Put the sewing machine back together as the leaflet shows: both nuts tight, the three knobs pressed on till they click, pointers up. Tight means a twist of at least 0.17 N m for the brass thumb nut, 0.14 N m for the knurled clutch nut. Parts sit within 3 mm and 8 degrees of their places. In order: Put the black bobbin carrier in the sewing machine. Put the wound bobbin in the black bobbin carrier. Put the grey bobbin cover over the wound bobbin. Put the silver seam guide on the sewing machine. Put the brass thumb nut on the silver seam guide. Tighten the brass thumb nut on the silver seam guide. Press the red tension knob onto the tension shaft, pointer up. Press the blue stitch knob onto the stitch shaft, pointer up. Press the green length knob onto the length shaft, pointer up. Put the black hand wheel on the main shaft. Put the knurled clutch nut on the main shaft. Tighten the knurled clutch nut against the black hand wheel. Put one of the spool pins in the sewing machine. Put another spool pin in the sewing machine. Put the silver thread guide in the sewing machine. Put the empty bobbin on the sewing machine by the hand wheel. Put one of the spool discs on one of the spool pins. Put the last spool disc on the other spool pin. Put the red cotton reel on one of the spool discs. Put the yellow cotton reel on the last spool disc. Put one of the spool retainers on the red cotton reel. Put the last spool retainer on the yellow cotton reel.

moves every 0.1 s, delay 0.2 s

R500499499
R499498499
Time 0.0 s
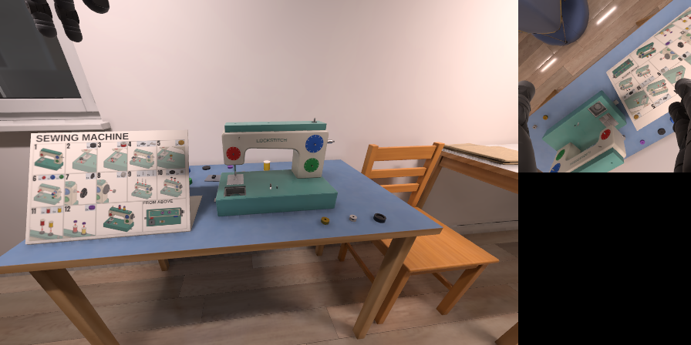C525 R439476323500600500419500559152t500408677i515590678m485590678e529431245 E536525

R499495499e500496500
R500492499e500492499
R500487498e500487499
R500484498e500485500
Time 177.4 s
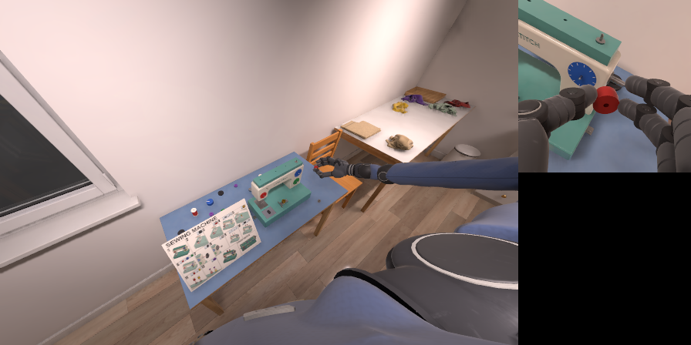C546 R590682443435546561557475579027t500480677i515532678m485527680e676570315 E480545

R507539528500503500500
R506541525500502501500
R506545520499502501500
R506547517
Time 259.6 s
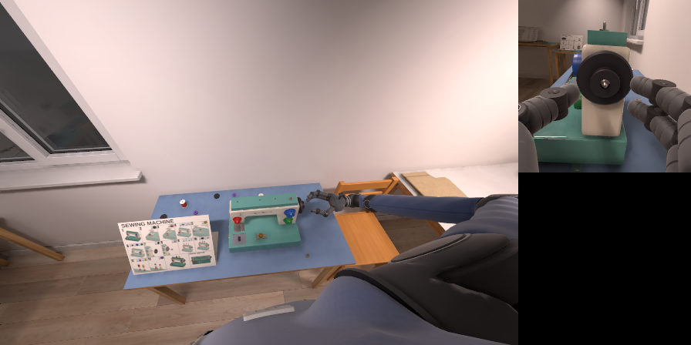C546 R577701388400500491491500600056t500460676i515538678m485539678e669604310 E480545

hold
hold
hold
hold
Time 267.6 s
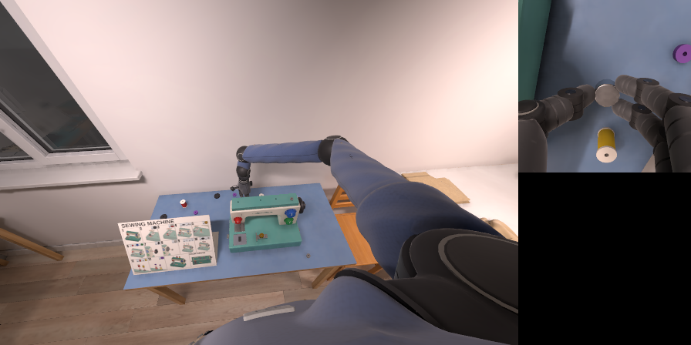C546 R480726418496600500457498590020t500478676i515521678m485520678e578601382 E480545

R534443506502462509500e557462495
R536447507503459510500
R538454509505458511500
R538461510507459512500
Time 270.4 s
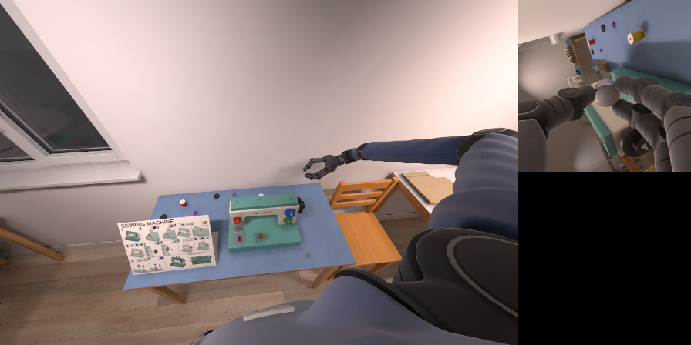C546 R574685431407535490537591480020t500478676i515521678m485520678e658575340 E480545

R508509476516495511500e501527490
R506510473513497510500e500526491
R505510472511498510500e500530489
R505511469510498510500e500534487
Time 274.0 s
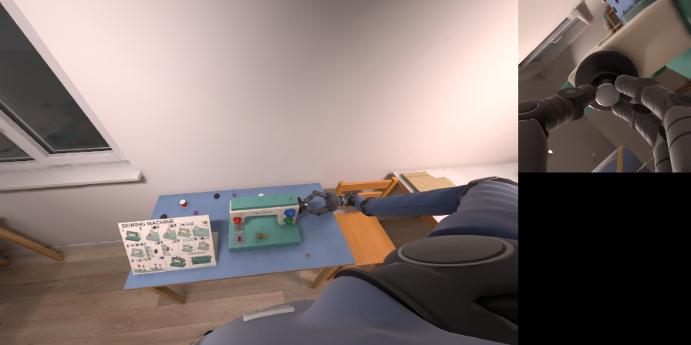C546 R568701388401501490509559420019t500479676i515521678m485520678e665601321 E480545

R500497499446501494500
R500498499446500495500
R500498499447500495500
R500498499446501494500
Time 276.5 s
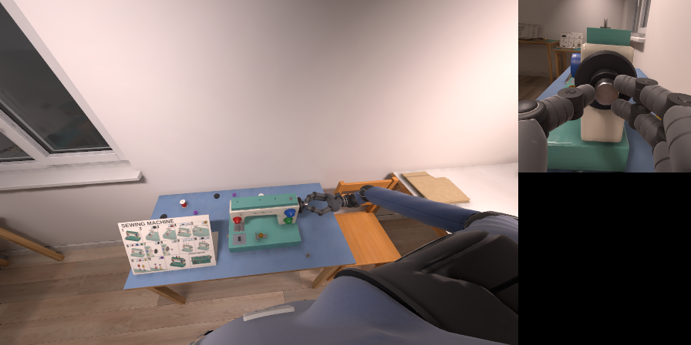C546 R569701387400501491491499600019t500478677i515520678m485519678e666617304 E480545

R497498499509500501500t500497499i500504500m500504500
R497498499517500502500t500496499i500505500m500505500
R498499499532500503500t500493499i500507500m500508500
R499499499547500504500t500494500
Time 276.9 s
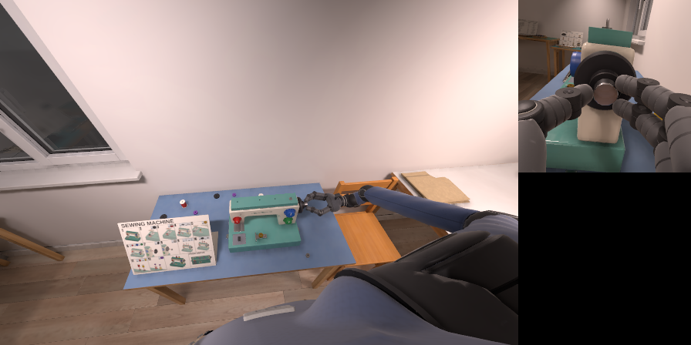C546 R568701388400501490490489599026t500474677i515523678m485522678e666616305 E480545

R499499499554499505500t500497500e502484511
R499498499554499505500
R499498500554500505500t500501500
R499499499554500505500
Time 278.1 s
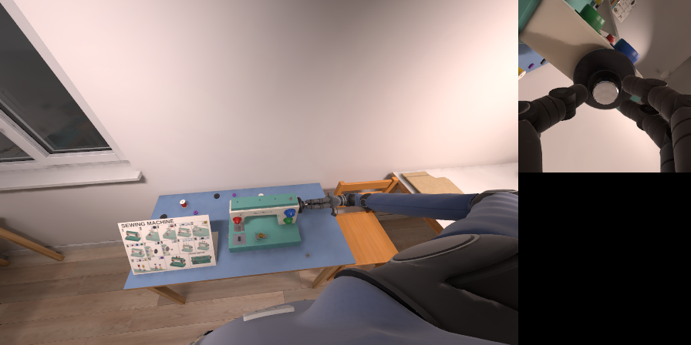C546 R568701388401501490507436423037t500469676i515529678m485529678e667603315 E480545

R499497498554500505500
R499497498555499506500
R499498498554499506500
R499498498554500505500
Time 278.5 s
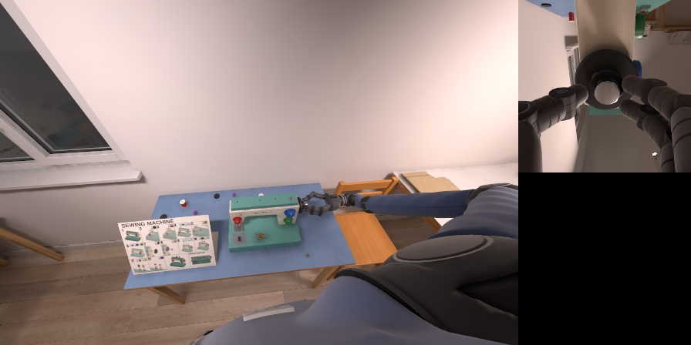C546 R568701388400502490510513401037t500469676i515529678m485529678e666601319 E480545

R498498497554500506500
R499498498554499506500e491505511
R499499498554499506500
R499498499553500505500
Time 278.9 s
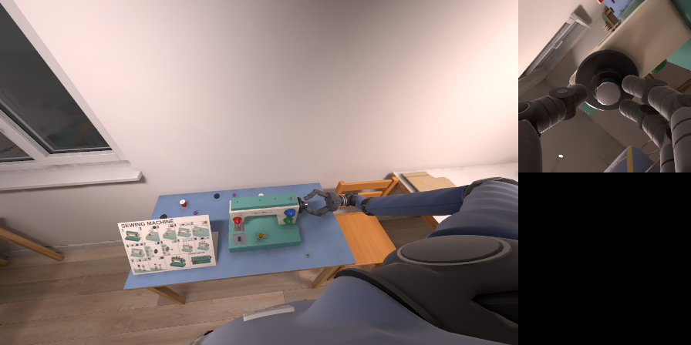C546 R568701388400501490507581442037t500469676i515529678m485529678e664599323 E480545

R498498497543500504500
R498497498531499503500
R499498498517499502500
hold
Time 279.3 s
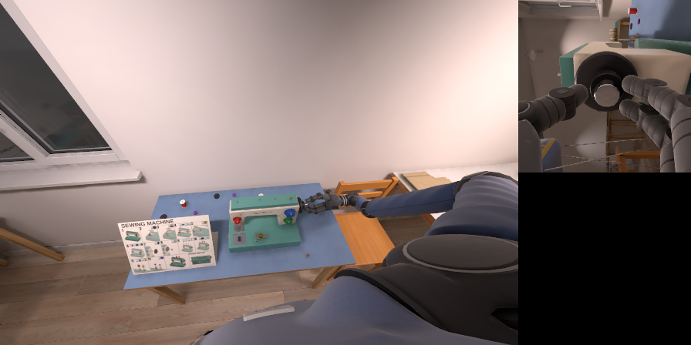C546 R568701387400502491501600508037t500469676i515529678m485529678e662598327 E480545

hold
hold
R498499499499500500500t500504500i500496500m500496500
R498499499498500500500m500495500
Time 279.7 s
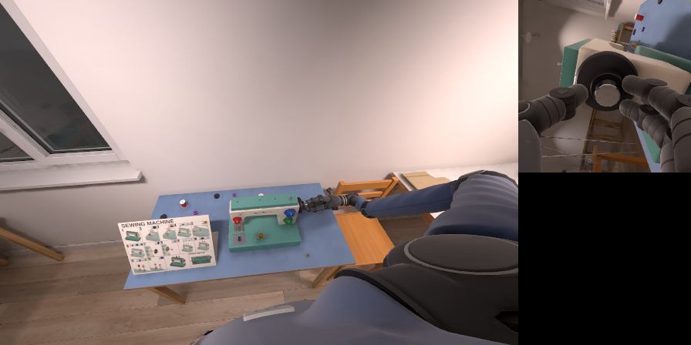C546 R568701387400502490500598517037t500469676i515529678m485529678e662599327 E480545

R498498499498500500500t500505500i500496500m500495500
R499498499498500500500t500504500i500496500m500495500
R499498499498500500500t500504500i500496500m500495500
R499498499497500500500t500504500i500496500m500495500
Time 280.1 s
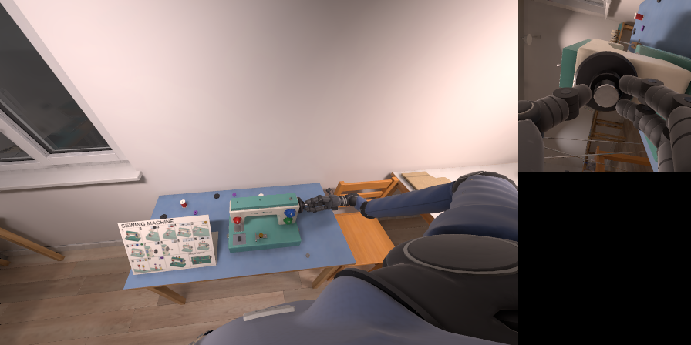C546 R568701387400501490500599515027t500475676i515524678m485524678e661600327 E480545

R498497499496500499500t500505500i500496500m500495500
R498498499495500499500t500499500i500496500m500500499
R499498499492500499500i500499500m500500499
R498498499486500498500t500504498i500498499m500495498
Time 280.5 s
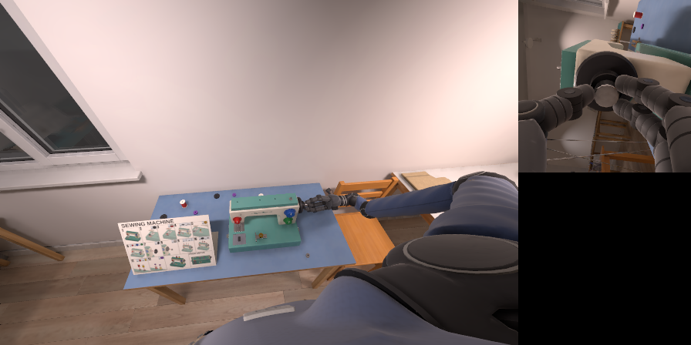C546 R568701388401501490500600509022t500477677i515521678m485522679e662600327 E480545

R499498498470501497500t500509497i500496498m500492498
R499498498455501495500
R499498498448501495500m500492498
R499498499446500495500t500508498i500496499m500492498
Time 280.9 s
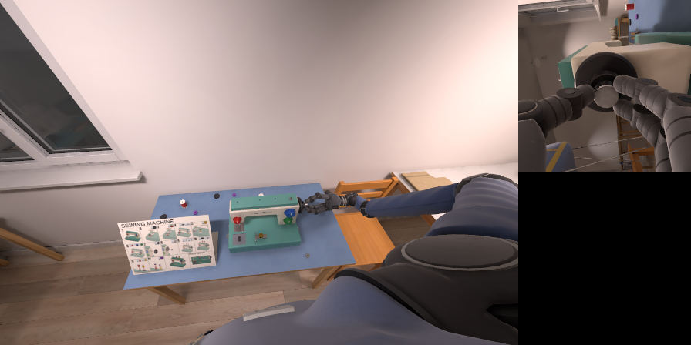C546 R568701388400501490504594467020t500478676i515519677m485521678e663600324 E480545

R499498499446500494500t500509497i500494498m500491497
R499497498446500494500
R499497498446501494500
R499497498446501494500
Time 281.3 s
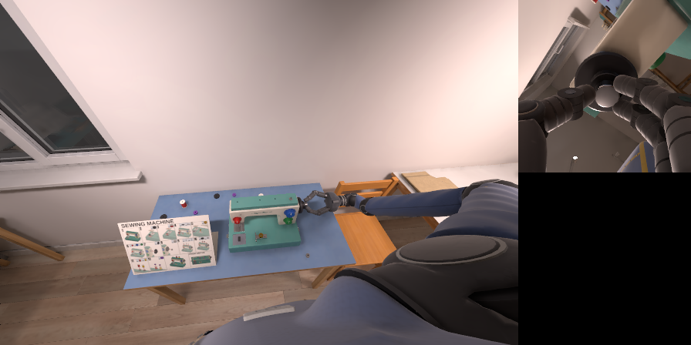C546 R568701388400501490509540409019t500478676i515519677m485520678e665601319 E480545

R500497498446500494500
R500497499447500495500
R499497499447501495500e500507494
R499497499447501494500
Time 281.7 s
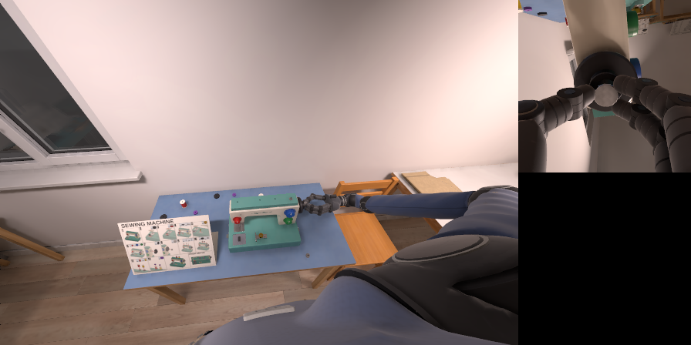C546 R568702388400501490509461409019t500478676i515519677m485519678e667603315 E480545

R500497499446500494500
R500497499446500495500
R500497499446501495500
R500498499447501495500t500511496i500496499m500495498
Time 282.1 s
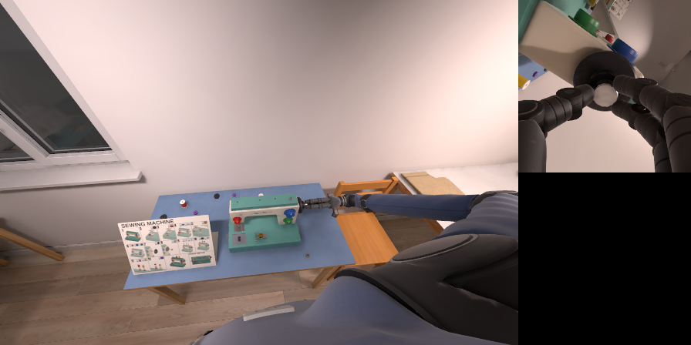C546 R568702388400501490502406466019t500477677i515518677m485518677e668605312 E480545

R500498499447500495500
R500498499446500495500
R499498499446500494500
R500497499446500494500
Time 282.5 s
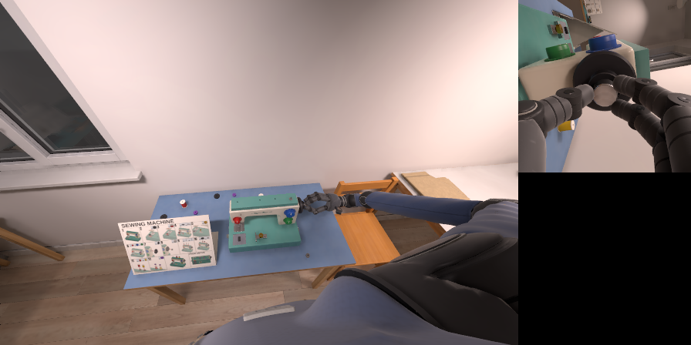C546 R568702388400501491495410544019t500477677i515518677m485518677e668609308 E480545

R500497499446500495500
R499497499448500495500
R500497499457500496500
R500498499469500497500
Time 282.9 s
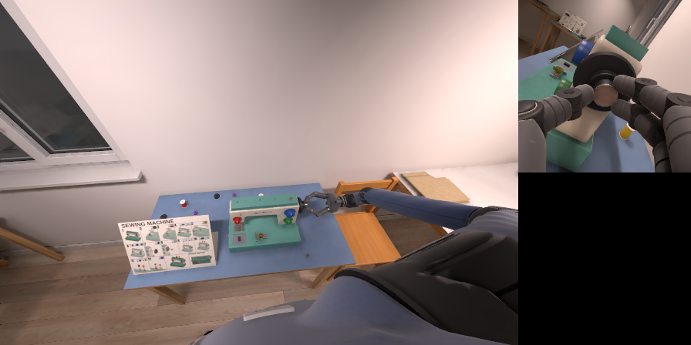C546 R568702387400501490490470595019t500477676i515518677m485519677e667615305 E480545

R500498499483500498500
hold
hold
R500498499502500501500t500508497i500497499m500495499
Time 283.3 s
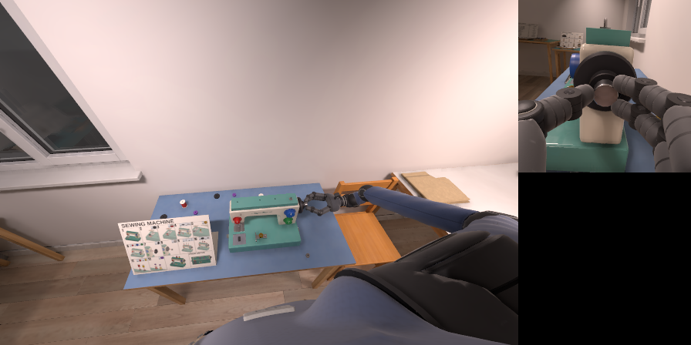C546 R568701387400502490490500600019t500477676i515519677m485519677e666617304 E480545

R499498499503500501500t500503499i500499500m500498500
R499498499503500500500t500499500i500501500m500501500
R499498499504500500500t500498500i500502500m500502500
R499498499509500501500t500497500i500504500m500504500
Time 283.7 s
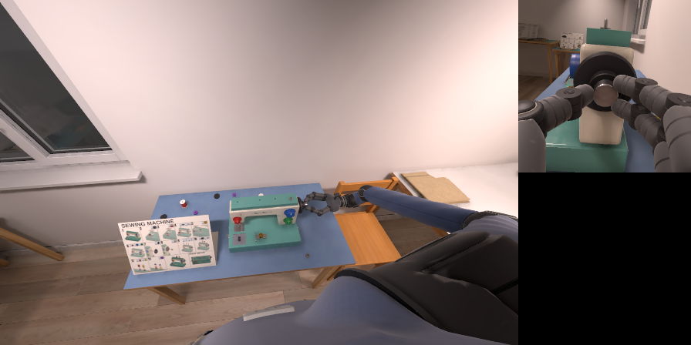C546 R568701387400501490490497599021t500476677i515519677m485519678e666617305 E480545

R499498498516500501500t500496500i500505500m500505500
R499499498532500503500t500494500i500507500m500507500e503489507
R499499498547500505500t500496500i500506500m500506500
R499498499553500505500t500498500
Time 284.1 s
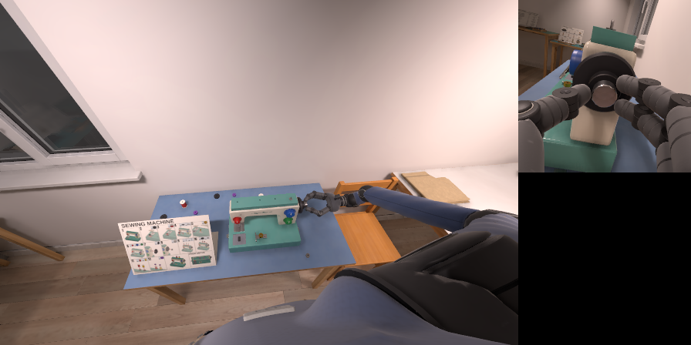C546 R568701388400501490490470595031t500471677i515524677m485525678e667614306 E480545

R500499499554500505500
R500499499555500505500t500501500i500501501
R499499499554500505500
R499498500554500505500
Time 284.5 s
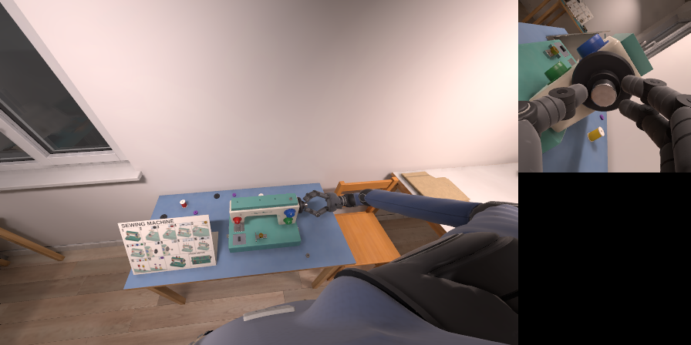C546 R568702388401501490495410544037t500469677i515528678m485528678e668609309 E480545

R499498499554500505500
R499498499554500505500
R499498499554500505500
R499498499554500505500
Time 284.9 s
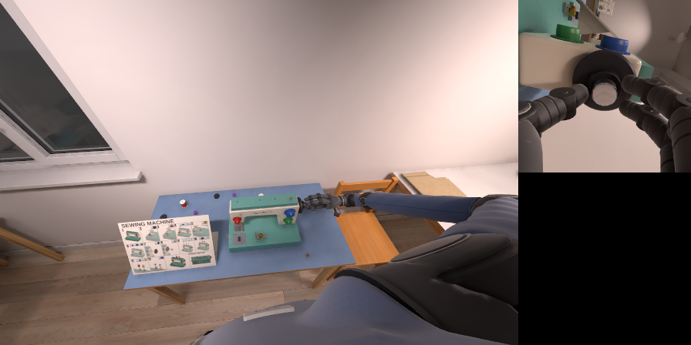C546 R568701388400501490502407464036t500470677i515529678m485528678e668605312 E480545

R499498499554499506500
R499498499554499506500
R499498499555500505500
R500498499554500505500
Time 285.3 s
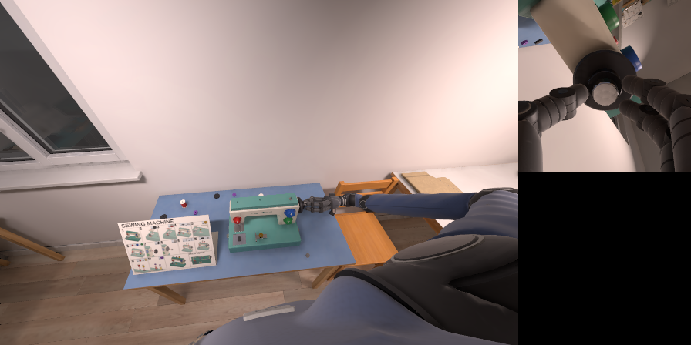C546 R568701388401501490509462408036t500470677i515529678m485528678e667603316 E480545

R499498498554500506500
R499498498554499506500
R499498498554499505500
R499497499554500506500
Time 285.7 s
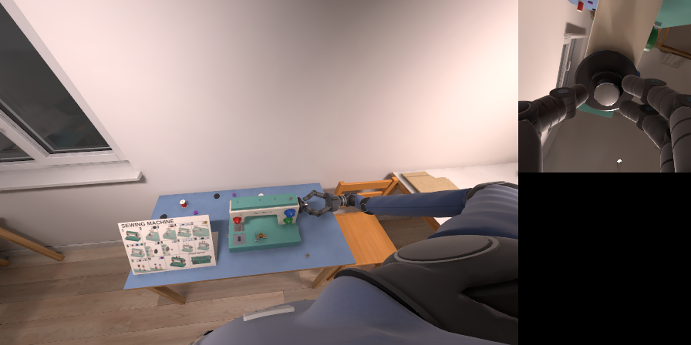C546 R568701388400501490510542410036t500470677i515529678m485529678e666601320 E480545

R498498498554500506500e491506511
R498498498554499506500
R499497499553499505500
R499498498544500504500
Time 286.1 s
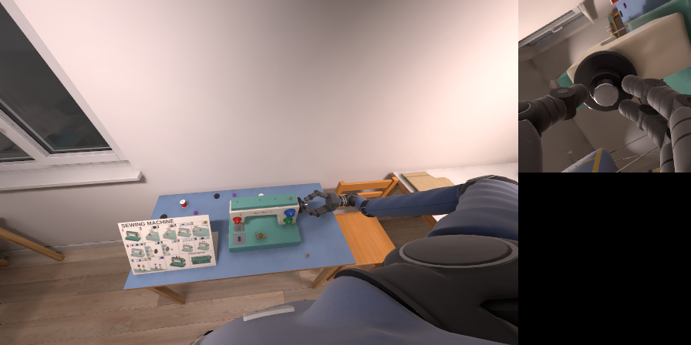C546 R568701388400501490504595469036t500470677i515529678m485529678e663599325 E480545

R499498498532500504500
R498498498516499502500
R498498498505499501500
R498498499
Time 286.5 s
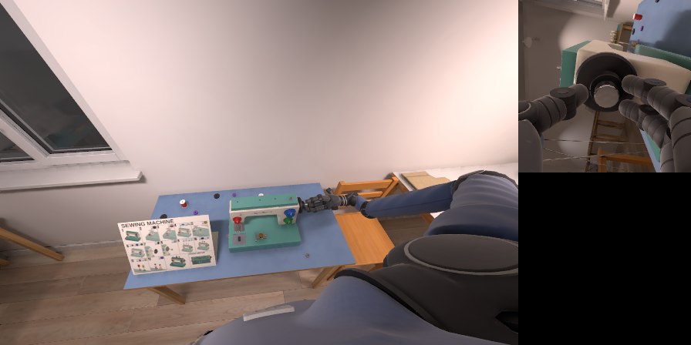C546 R568701387400502490500599517036t500470677i515529678m485529678e661599328 E480545

hold
Rt500505500i500495500m500496501
R499498498499500500500i500494500
R499498498498500500500t500505500i500494500m500495500
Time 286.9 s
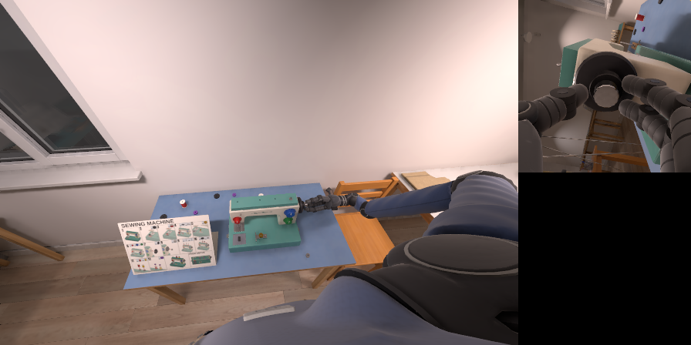C546 R568701388401501490499598518035t500471677i515528678m485528678e661600328 E480545

R499498499498500499500t500505500i500494500m500494500
R499498499498500499500t500505500i500494500m500494500
R499498499498501500500t500501500i500494500m500494500
R498498498497501500500t500501499i500499499m500498499
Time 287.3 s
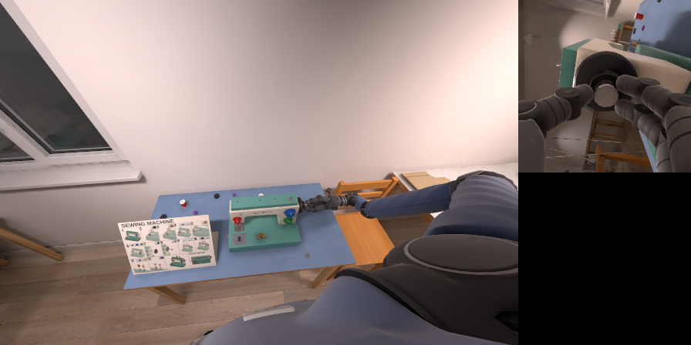C546 R568701388401501490500599515022t500477677i515520679m485522679e661599327 E480545

R498498498496500499500t500505498i500497498m500496498
R498497499496500499500t500510497i500495498m500495498
R499497499492500499500t500512496i500493497m500492497
R499498498485500499500i500493498
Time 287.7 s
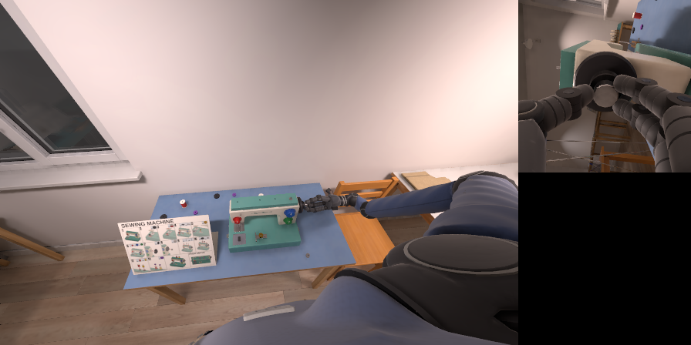C546 R568701388400501491501600509020t500477677i515519678m485521678e662599327 E480545

R499498499470500497500
R499498499455500495500
R499498499448501495500
R499498498446501494500
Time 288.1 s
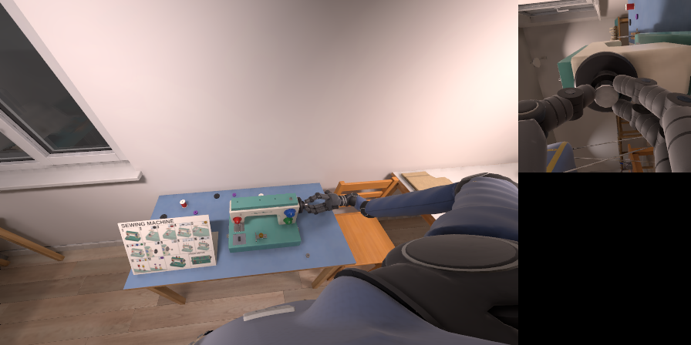C546 R568701388400501490504594467019t500478676i515519678m485521678e663600324 E480545

R499498498446500494500
R499498499446500495500
R499498498446501495500
R499497498447501494500
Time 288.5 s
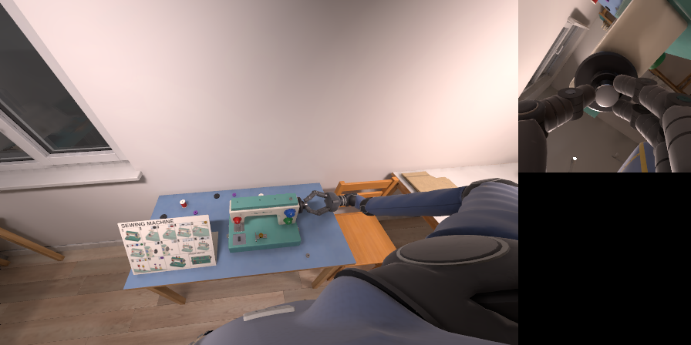C546 R568701388400501490509540409019t500478676i515519678m485520678e665601319 E480545

R499497498446500494500
R499497499446500495500
R499497499447501495500
R500497499446501494500
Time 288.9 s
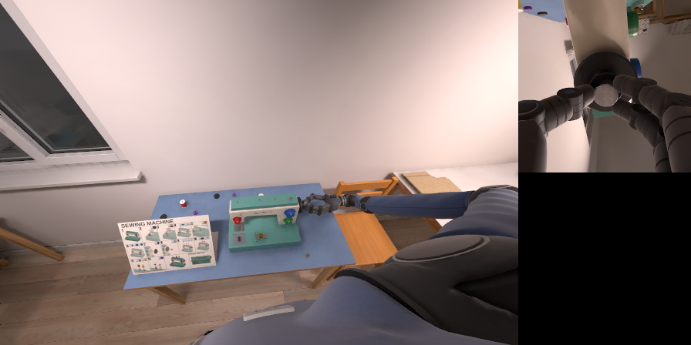C546 R568702388400501490509461408019t500478676i515519678m485520678e667603315 E480545

R500497499446500494500
R500497499447500495500
R500497499447500495500m500495499e498508496
R500497499446500494500
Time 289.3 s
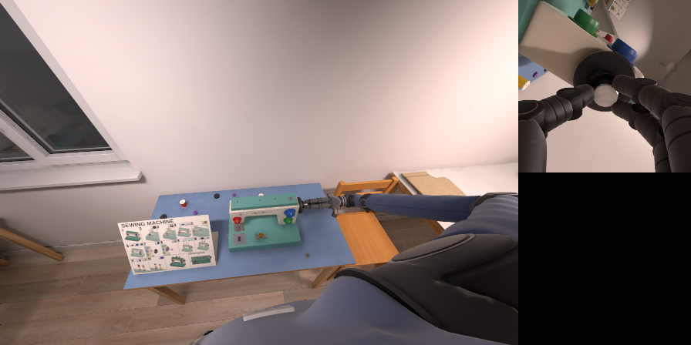C546 R568702388400501490502406465019t500477677i515518678m485519677e668606311 E480545

R500498500446500494500
R500498499446501495500
R500498499446501495500
R500498499447500495500
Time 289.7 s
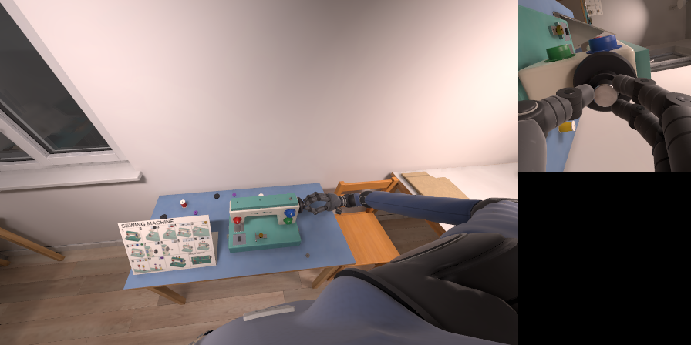C546 R568702387400501490495411544019t500477677i515518678m485519678e668609308 E480545

R500498499447500494500
R500498499448500495500
R500498499457500496500
R499498499469500497500e496506503
